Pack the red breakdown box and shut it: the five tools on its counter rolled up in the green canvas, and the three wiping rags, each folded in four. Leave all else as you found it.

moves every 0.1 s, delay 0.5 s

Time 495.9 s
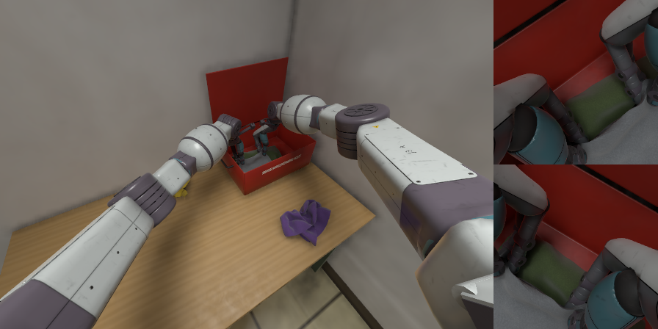C546 R520676442508592461444537575000t517546652i529563655m507565651e572575348 L494676427528591471528463411000t522454653i532437655m506437652e436605316 E488545

hold
hold
hold
hold
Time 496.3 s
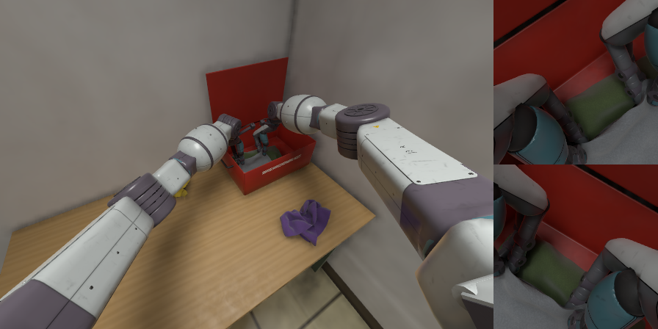C546 R520676442508592461444537575000t517546652i529563655m507565652e572575348 L494676427528591471528463411000t522454653i532437655m506437652e436605316 E488545

hold
hold
R502502500m500496499 L497499501t503471488i497522490
R502501501t506521493i500485494m500498500 L497498501t502477492i497516493m500501499
